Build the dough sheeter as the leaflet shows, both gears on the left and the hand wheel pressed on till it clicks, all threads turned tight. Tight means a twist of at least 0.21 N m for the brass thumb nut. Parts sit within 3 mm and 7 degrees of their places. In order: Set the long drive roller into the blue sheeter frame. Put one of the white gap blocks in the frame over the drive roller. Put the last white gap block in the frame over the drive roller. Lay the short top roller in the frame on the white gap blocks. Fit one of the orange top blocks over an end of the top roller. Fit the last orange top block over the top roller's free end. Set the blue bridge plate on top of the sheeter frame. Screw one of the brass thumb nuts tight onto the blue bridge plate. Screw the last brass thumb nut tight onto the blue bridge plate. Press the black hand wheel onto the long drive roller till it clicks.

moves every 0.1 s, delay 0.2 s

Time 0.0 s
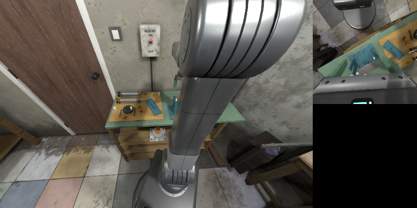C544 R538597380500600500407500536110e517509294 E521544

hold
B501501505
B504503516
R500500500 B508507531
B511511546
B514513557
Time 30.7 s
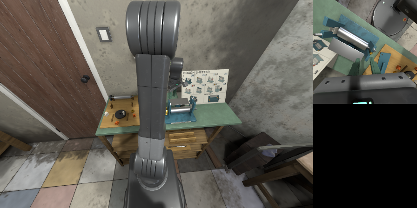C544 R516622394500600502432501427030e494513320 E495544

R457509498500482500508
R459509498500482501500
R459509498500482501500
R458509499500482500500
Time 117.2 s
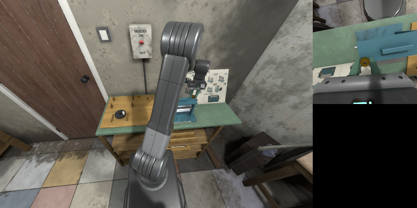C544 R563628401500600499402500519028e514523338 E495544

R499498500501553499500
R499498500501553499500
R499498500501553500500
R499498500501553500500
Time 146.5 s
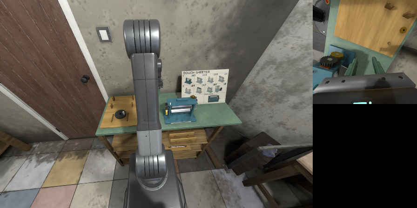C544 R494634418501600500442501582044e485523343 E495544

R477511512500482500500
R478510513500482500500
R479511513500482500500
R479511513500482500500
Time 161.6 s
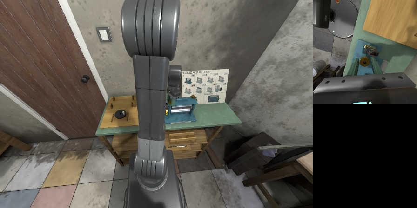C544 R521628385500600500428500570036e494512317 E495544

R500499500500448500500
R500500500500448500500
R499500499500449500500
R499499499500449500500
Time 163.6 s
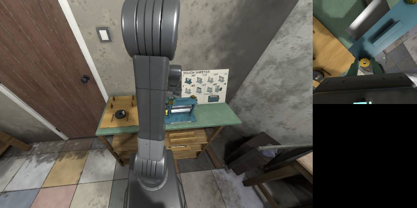C544 R520628385500600499589500455036e494512317 E495544

R500499499500500500500
R500499499500500500464
hold
hold
hold
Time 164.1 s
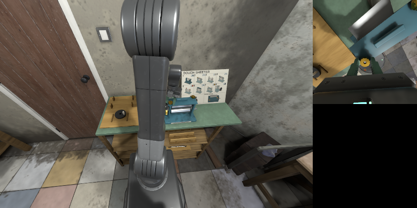C544 R520628385500600500591500458036e494512316 E495544

hold
hold
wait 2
R499500499500513500500
R499500499500527500500
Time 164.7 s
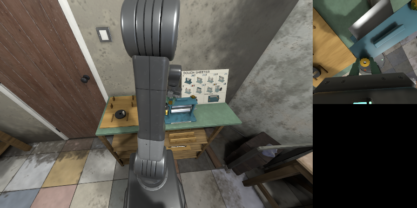C544 R520628385500600500591500458028e494512316 E495544

R499500499500539500500
R499500499500548500500
R499500499500551500500
R499500499500552500500
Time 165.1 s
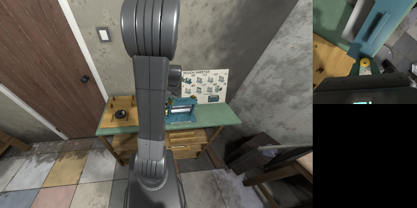C544 R520628385500600500546500411028e494512316 E495544

R499500500500553500500
R499500500500553500500
R499500500500553500500
R499500500500553500500
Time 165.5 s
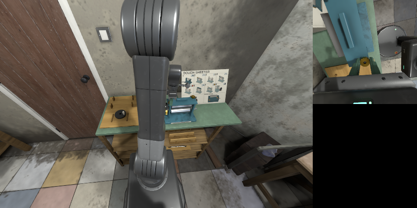C544 R520628385500600500477500403028e494512317 E495544

R499500500500553500500
R499500500500553500500
R499500500500553500500
R499500500500553500500
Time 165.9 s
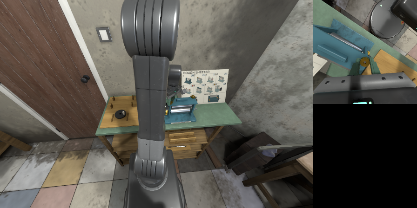C544 R520628385500600500414500449028e494512317 E495544

R499500500500553500500
R499499500500553500500
R500499500500553500500
R500499500500553500500
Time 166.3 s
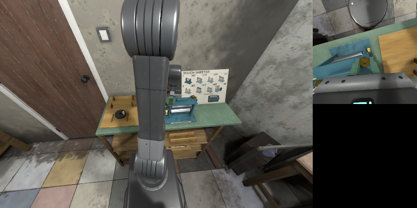C544 R520628385500600500404500527028e494512317 E495544

R500499500500553500500
R500499500500553500500
R500499500500553500500
R500499500500553500500
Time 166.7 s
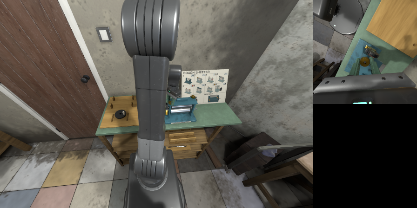C544 R520628385500600500453500588028e494512317 E495544

R500499500500553500500
R500499500500553500500
R500499500500553500500
R500499500500553500500
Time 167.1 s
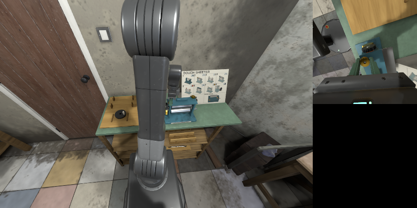C544 R520628385500600500532500595028e494512317 E495544

R500499499500553500500
R500499499500551500500
R500499499500542500500
R500499499500532500510
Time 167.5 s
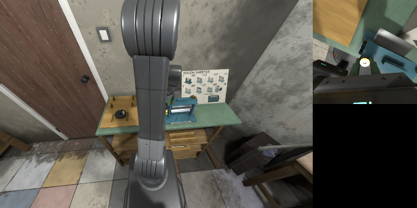C544 R520628385500600500593500536028e494512316 E495544

R500499499500518500508
hold
hold
hold
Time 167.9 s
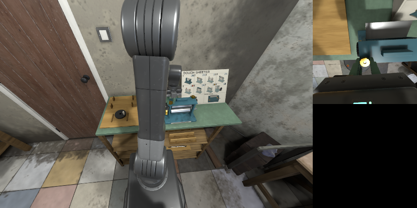C544 R520628385500600500599500515034e494512316 E495544

hold
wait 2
R499500500500488500500
R499500500500474500500
R500499499500462500500
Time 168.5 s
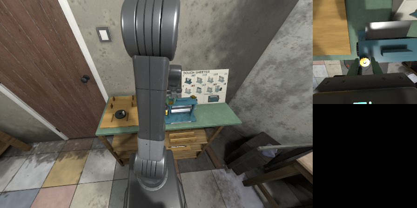C544 R520628385500600500599500517036e494512317 E495544

R500499499500453500500
R500500499500449500500
R499500500500449500500
R499499500500449500500
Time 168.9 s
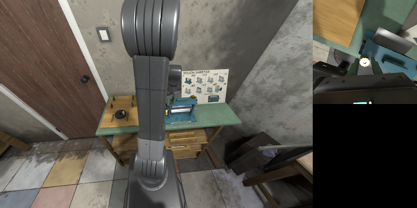C544 R520628385500600500570500571036e494512317 E495544

R500499499500448500500
R500500499500448500500
R500500499500448500500
R500500500500448500500
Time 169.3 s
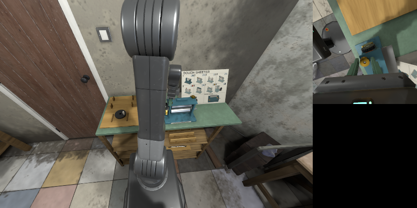C544 R520628385500600500499500600036e494512317 E495544

R500499500500449500500
R499499499500449500500
R499500499500448500500
R500500499500448500500
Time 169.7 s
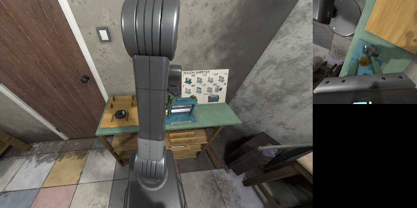C544 R520628385500600500422500562036e494512316 E495544

R500500500500449500500
R500499499500449500500
R500499499500448500500
R500499499500448500500
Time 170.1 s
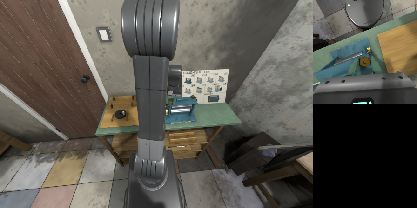C544 R520628385500600500400500498036e494512317 E495544

R499500500500448500500
R499500500500448500500
R500500499500449500500
R500499499500449500500
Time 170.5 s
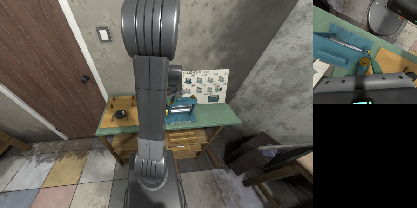C544 R520628385500600500431500427036e494512317 E495544

R500499499500448500500
R500500500501448500500
R500500500501449500500
R499499499500449500500
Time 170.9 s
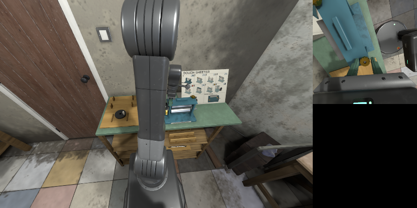C544 R520628385500600500503500400036e494512317 E495544

R499499499500450500500
R500500499500458500500
R500500499500468500500
R500500500500476500500
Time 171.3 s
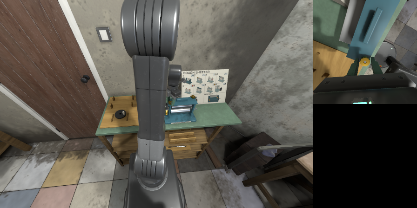C544 R520628385500600500571500429036e494512317 E495544

R500500500500482500500
R500501499500490500500
R499500499
hold
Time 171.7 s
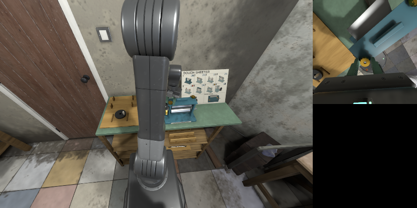C544 R520628385500600500590500457036e494512317 E495544

R500499500500500500464
hold
R500500499
hold
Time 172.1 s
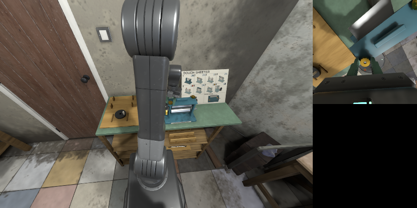C544 R520628385500600500591500458032e494512317 E495544

R499500499
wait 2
R499500499500513500500
R499500499500527500500
R499500499500539500500
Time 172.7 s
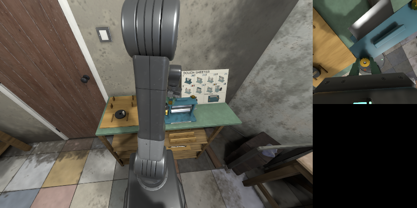C544 R520628385500600500590500456028e494512317 E495544

R499500499500548500500
R499500499500552500500
R499500499500554500500
R499500500500554500500
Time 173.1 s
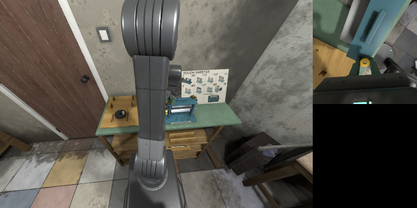C544 R520628385500600500547500412028e494512317 E495544

R499500500500553500500
R499500500500553500500
R499500500500554500500
R499500500500554500500
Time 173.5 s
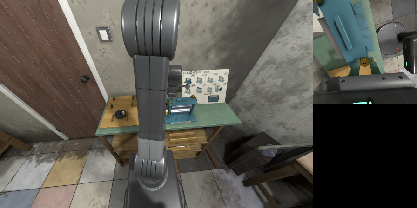C544 R520628385500600500469500405028e494512317 E495544

R499500500500554500500
R499500500500554500500
R499500500500553500500
R499500500500553500500
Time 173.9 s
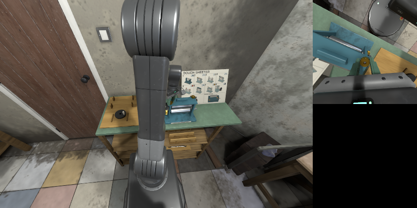C544 R520628385500600500409500458028e494512317 E495544

R499499500500553500500
R499499500500553500500
R499499500500553500500
R500499500500553500500
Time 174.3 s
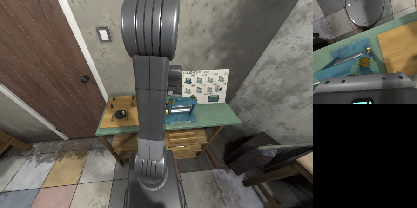C544 R520628385500600500407500536028e494512317 E495544

R500499500500553500500
R500499500500553500500
R500499500500553500500
R500499500500553500500
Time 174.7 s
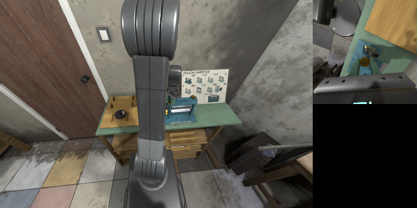C544 R520628385500600500462500593028e494512317 E495544

R500499500500553500500
R500499500500553500500
R500499500500553500500
R500499499500553500500
